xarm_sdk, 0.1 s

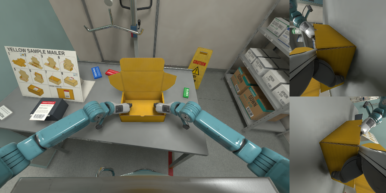R 485 -101 885, 69 -9 -71, 7 100 -6, 9, tips 12 34 124, 21 57 125, 5 58 124. L 484 123 883, 69 8 -72, -6 100 6, 10, tips 12 -32 124, 21 -55 124, 5 -57 124. Base. Head 0 52. Camera 113 1 1453, 62 0 -79, 0 -100 0
right.set_servo_cartesian([485.3, -101.5, 885.3, -175.2, 44.2, 179.4])
right.set_gripper_position(76)
right.move_thumb(12.5, 33.9, 124.1)
right.move_index(21.0, 57.1, 124.7)
right.move_middle(4.6, 57.8, 124.0)
left.set_servo_cartesian([484.4, 122.6, 883.4, 175.4, 43.5, -179.6])
left.set_gripper_position(85)
left.move_thumb(12.3, -31.7, 124.1)
left.move_index(20.5, -55.1, 123.7)
left.move_middle(4.5, -57.4, 124.0)
base.move(0.0, 0.0, 0.0)
head.move(-0.1, 52.1)

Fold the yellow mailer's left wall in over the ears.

right.set_servo_cartesian([485.5, -105.1, 884.5, -174.9, 45.1, 179.8])
right.set_gripper_position(119)
right.move_thumb(12.5, 31.4, 124.0)
right.move_index(21.0, 60.1, 124.7)
right.move_middle(4.6, 61.3, 124.0)
left.set_servo_cartesian([484.8, 122.2, 882.3, 174.7, 45.0, -179.8])
left.set_gripper_position(125)
left.move_thumb(12.3, -29.8, 124.1)
left.move_index(20.5, -58.7, 123.7)
left.move_middle(4.5, -61.0, 124.0)
base.move(0.1, 0.0, 0.0)
